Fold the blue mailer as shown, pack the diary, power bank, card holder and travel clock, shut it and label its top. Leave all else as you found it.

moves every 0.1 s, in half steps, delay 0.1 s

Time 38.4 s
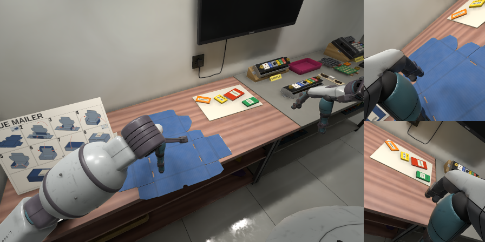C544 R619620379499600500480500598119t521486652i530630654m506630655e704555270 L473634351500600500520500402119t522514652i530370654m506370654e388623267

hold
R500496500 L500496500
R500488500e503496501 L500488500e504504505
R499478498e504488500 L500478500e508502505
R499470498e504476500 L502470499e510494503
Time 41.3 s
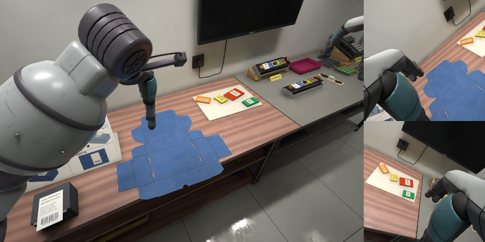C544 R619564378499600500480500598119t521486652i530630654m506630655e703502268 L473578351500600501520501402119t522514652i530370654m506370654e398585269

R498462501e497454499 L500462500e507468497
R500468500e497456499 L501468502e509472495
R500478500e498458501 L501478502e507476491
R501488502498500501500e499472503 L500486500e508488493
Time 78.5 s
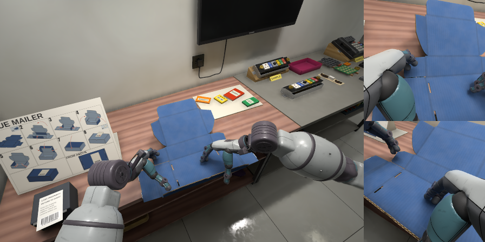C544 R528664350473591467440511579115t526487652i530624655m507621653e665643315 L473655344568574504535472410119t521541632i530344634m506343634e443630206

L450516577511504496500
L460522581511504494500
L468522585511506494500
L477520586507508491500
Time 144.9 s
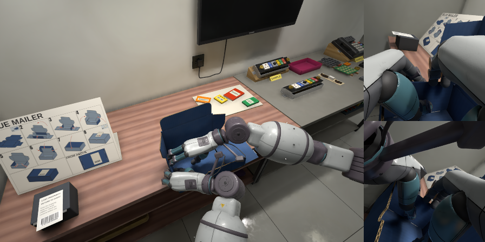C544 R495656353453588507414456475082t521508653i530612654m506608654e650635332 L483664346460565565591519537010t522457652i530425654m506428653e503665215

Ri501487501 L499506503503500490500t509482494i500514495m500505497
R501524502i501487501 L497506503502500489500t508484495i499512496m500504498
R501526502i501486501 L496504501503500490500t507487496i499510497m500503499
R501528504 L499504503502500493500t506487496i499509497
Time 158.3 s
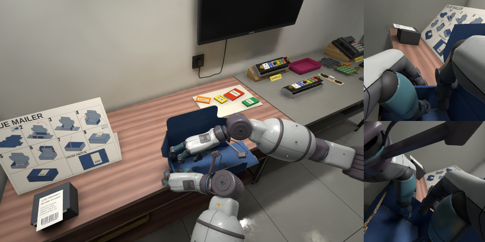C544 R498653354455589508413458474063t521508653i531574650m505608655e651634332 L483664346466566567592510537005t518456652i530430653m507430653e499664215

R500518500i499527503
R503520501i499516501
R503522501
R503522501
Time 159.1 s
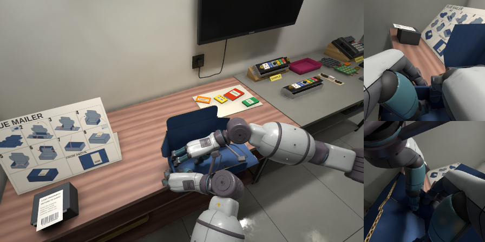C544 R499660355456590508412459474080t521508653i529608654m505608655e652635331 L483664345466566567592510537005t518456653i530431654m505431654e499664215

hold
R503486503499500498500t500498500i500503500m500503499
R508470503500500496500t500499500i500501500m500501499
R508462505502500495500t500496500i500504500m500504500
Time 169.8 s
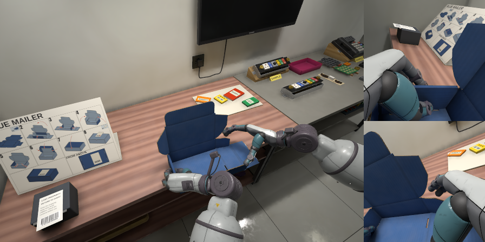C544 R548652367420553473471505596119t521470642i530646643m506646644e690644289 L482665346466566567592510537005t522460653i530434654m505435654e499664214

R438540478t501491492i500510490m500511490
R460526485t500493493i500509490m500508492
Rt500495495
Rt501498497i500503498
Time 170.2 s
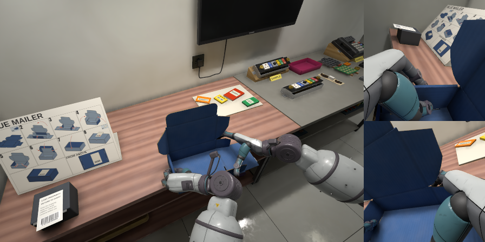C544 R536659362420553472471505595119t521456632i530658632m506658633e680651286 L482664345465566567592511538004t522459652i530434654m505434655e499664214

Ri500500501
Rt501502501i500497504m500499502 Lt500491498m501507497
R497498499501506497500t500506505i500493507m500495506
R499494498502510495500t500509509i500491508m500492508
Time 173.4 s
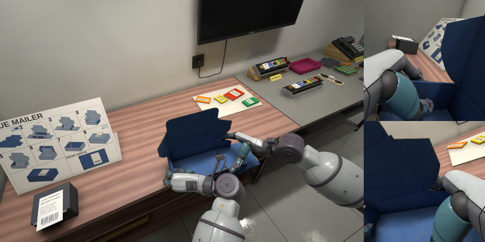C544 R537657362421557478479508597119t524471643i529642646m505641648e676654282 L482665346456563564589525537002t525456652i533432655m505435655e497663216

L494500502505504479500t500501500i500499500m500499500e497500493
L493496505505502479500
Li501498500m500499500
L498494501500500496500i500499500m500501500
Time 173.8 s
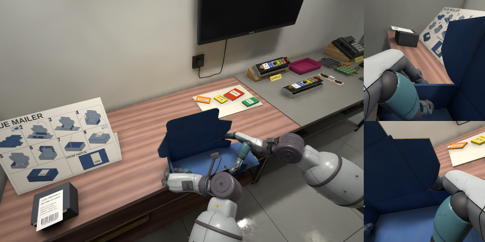C544 R537657363421557478479508597119t522472643i529642646m506641648e676654282 L482665346466566567593512536006t523459653i532431655m505433655e497663214

L504476488496500495500t501501499i501497500m500498499
L507454478491502493500t501506500i500493500m500493499e496498506
Rt499502501i501497502m500496501 L507448478485510493500t500511500i500488500m500486498
L504456483478518498500t499515500i500485499m501483498e493496505
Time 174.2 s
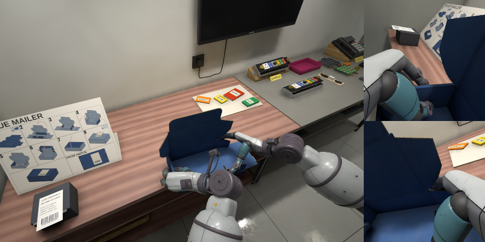C544 R537657362421557478478507597119t519472643i530641647m507641648e676654282 L483658343470571564594509534016t524463652i533426655m505427655e495663215

L501466491469530503500t498514500i498488499m501484499e491496504
Rt501501500i499497501 L499474498464538507500t498508500m501491500
L498478501464542512500t499501501i498497500m500498501
L501482502464542513500t499498501m500501501
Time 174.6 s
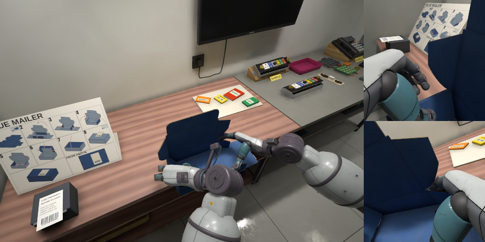C544 R537657363421557478478507597119t520473643i530640647m506640649e676654282 L484652341480582554598515512044t522477653i531413654m506411654e492662216

L503488503464540518500t500497500i499500500
Rt501501501i499498501m500497501 L508494505464538522500t500497500e436468522
L511498507464538524500t500497500e436466524
L509500507466538524500e445466523
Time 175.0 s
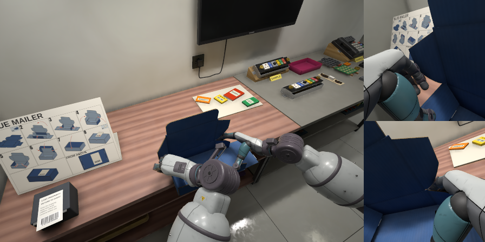C544 R537657363421558478478507597119t521473643i530640647m506640649e676654282 L485650341482592535594527477042t522474653i530412654m506412655e478655220

L509508512471534520500e457472523
L509512514476526516500
L506514511486516509500
L501512504
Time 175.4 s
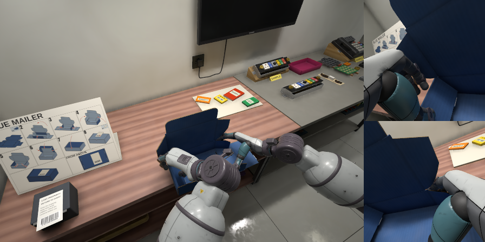C544 R537657363421558478478507597119t523473644i529640647m505640649e676654282 L486651343473595518579533448040t522472653i530412654m506412655e468649226

L500514500
L499514498
L500514500
Rt496501500m502498501 Li500503500
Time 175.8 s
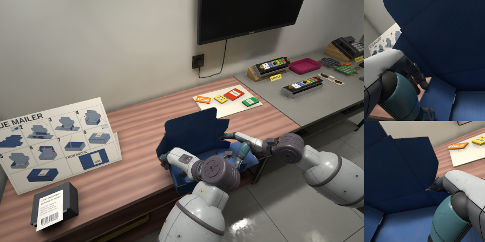C544 R537657362421558478478507597119t524473644i529641647m505640649e676654282 L487653343472594519578534447041t522472653i530410654m506412655e468649225

hold
Li500504500
L497510499497496497500i500505500
Rt495501500i501498501 L491504499495486493500
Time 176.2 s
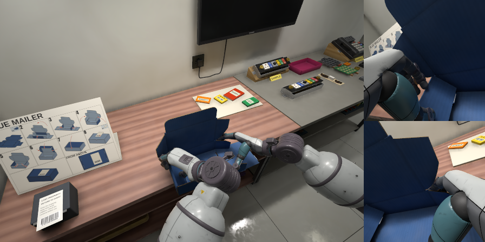C544 R537657362421558478478508597119t524473644i529640647m505640649e676654282 L487653343472594520578534447041t522472653i530409655m506412655e468649224

L485500501494474489500i500506500
L482498503493468488500
L481500501492466490500e548516542
L481508501495466491500e569526536
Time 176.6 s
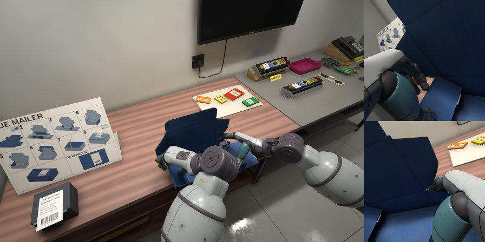C544 R537657363421558478478507597119t522473643i530640647m506640649e676654282 L484652343476596512588527461039t522473653i530415655m506412655e474651230

L488514502497468493500i500498500e590534528
L501520504498480501500i500497500e585532510
L510524505501494508500e566526492
L507522502506510515500t499497500i500498500e538522464
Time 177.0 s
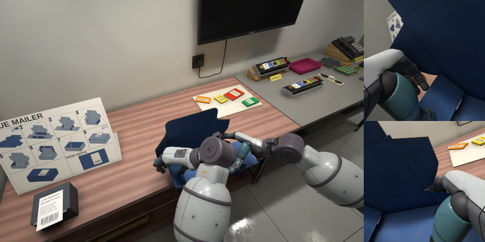C544 R537657363421558478478507597119t521473643i530640647m506640649e676654282 L484655344477597506594524477041t522474653i530412655m506412655e493659235

Rt500501501m501497501 L499516496507522519500e513518439
L495514491507528519500e484508429
L494514489509530518500t498497499
L494512489509532518500
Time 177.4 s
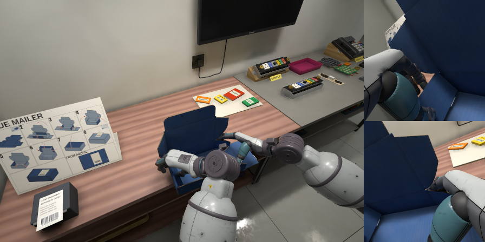C544 R537657362421558478478507597119t522473644i530641647m506640649e676654282 L483657343467593516585537462040t523472654i530411655m506412655e492661223

L493510492509530518500
L493508494507518512500t496500500
L497506497
Lt494500500
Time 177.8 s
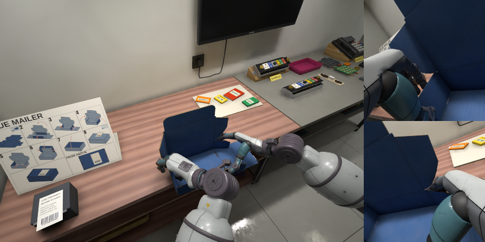C544 R537657362421558478478507597119t522473644i530641647m507640649e676654282 L482657342462589525576545453039t525471653i530411655m506412655e485659214

Lt493501499i499502499
L497504499498504501500
L497504497497512497500t493501500
L495502498493520492500t492501500
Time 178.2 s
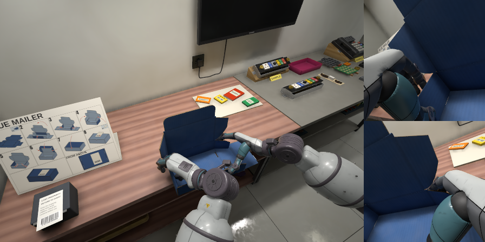C544 R537657362421558478478507597119t522473644i530641647m506640649e676654282 L482657343463590525575545451039t524471652i529411654m506412655e485659214

L495500498492524490500t496499500i501502500m500502500
L497500497492524490500t497495499i501506499m500503499e456480485
L499500498493516494500t497491498i501508499
Lt495493499i501508499
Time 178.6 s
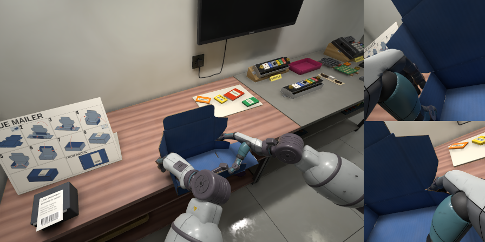C544 R537657362421558478478507597119t523473644i530641647m506640650e676654282 L482657342472593525570537439038t527470653i528410654m506414654e478656211

Lt494495499i502506499
Lt494497499m500499500
Lt494499500i502505500
L499502498501508502500t494500500i501504500m500498501
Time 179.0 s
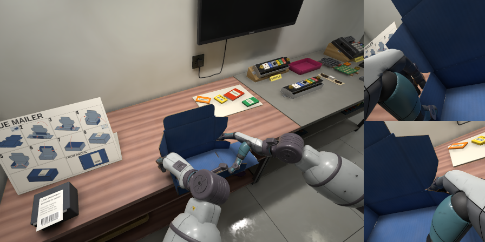C544 R537657363421558478478507597119t523473644i530641647m506640650e676654282 L482657342473593525570537438037t528470653i529409654m506414654e477656211

L499502498501512504500
L499504498502512506500t493500500
L499504498504512505500
L499504498505512507500i501503500
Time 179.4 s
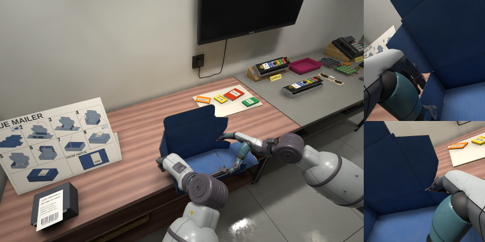C544 R537657362421558478478507597119t523473644i530641647m506640650e676654282 L482657342472591529565541435039t529471653i528409655m505413655e474654207

L497504499505512507500
Lm500499500
Lt491501500
L500504500499506503500
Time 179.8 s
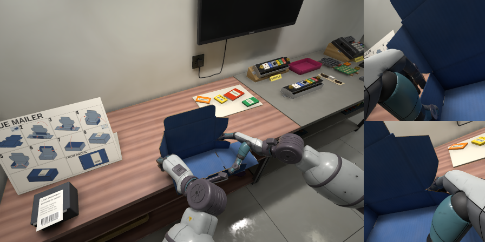C544 R537657362421558479478507597119t522473644i530641647m506640650e676654282 L482657342471590533562543434039t530470653i528408655m505413655e473653204

hold
hold
L498502501500488506500
L499498503502474512500
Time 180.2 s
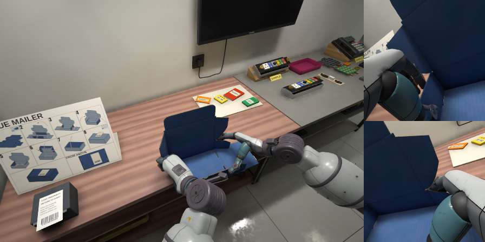C544 R537657362421558479478507597119t522473644i530641647m506640650e676654282 L481657342471590532562543434039t531470653i528408655m505412655e472653204

L501494504509480518500e533516520
L501492504514492525500
L502492499514508525500
L502494499512522519500
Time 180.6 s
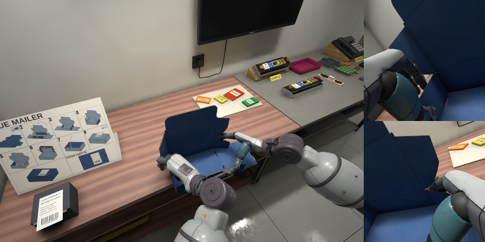C544 R537657363421558479478506597119t521473644i530641647m507640649e676654282 L482656343456583534563555446040t527472653i529410655m505412655e480657208

L504498499508532514500e435462452
Rt502500500i499497501 L504502500506538511500m500502500
L503504501502530506500
L504508499499518503500
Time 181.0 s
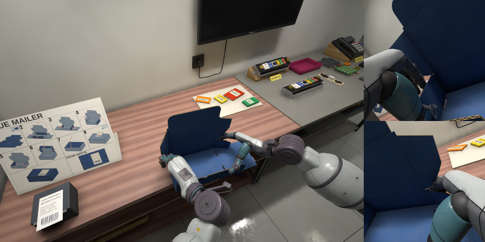C544 R537657363421557480479505598119t520473644i529640647m507640649e676654281 L482655343458579546547562437040t531470653i527406656m505413655e469651200

L504504500m500498500
Rt503501500i500498501m499497501 L504502500501508504500
hold
hold
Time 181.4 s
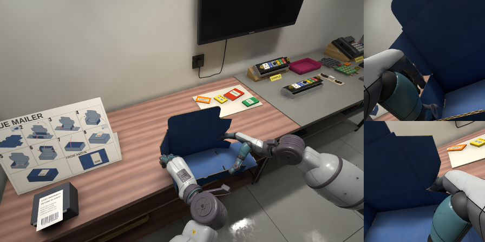C544 R537657363421557480479505598119t521473644i529640647m506640649e676654281 L482656343461580546546561435040t532470653i526405656m505413655e466649198

L502504499495498498500
L500506500490490491500
L500504500488484490500
L500502500490480491500e529520538
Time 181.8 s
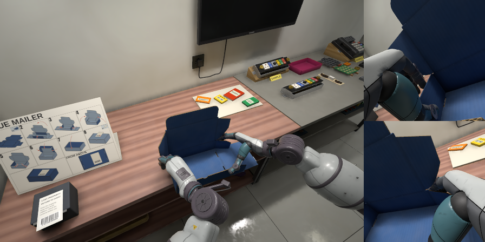C544 R537657362421557479479506598119t523473644i528640647m505640650e676654281 L482657343463584540554554436040t531470653i527406656m505412655e469651200

L498502501494476496500
L498502501496474500500
Rt498501500m501497500 L498500501498472501500
L496500501499472503500
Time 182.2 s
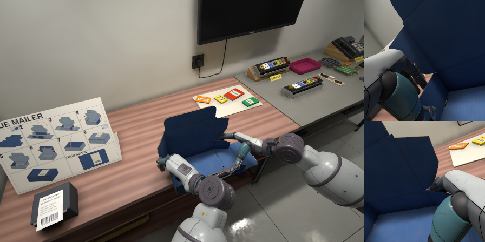C544 R537657362421557478478507597119t524473644i529640647m505639650e676654282 L481657342459587528570550448040t526472654i529410655m505412655e481657211

L496500501499482503500
Lt496500500
L497500499t496500500
Lt495499500
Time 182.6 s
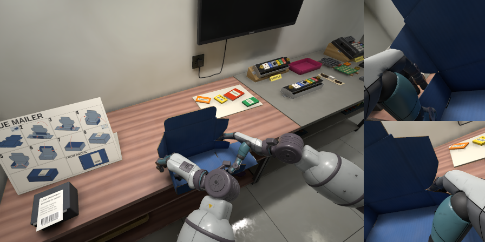C544 R537657362421557478478507597119t524473644i529640647m506639649e676654282 L481657343456587524573550454041t525473654i529412655m505412655e485659214

Lt495499499
Rt497501500 Lt494498499
R500500500 L500500500500500500500
Lt494498499
hold
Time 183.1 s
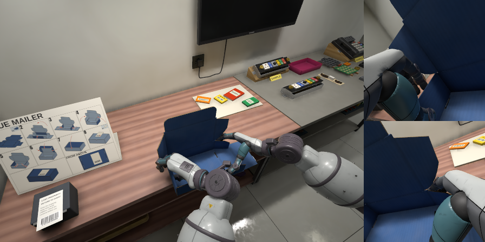C544 R536657362421557478478507597119t522473643i529640648m506639649e676654282 L481657343456587524573550454041t521473653i529412655m505412655e485659215

Lt495498499
hold
Lt496497500
L499502498
L499502498498502501500
Lt496497499i501500499
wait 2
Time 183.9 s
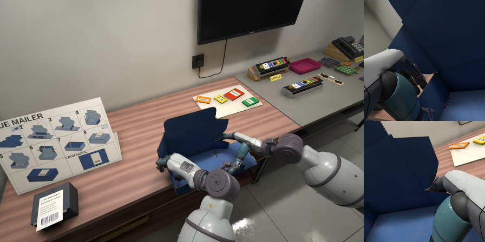C544 R536657362421557478477507597119t522473643i529640648m506639649e676654282 L481657342456587524573550454040t521472653i530411654m505412655e485659215

hold
L495500498505504502500t496501499i500498500m500497500
L495498498511508507500m500498500
L497494499512510515500t496505500i500494501m500495500
L500492500510514522500t496506500i500493500m500495500
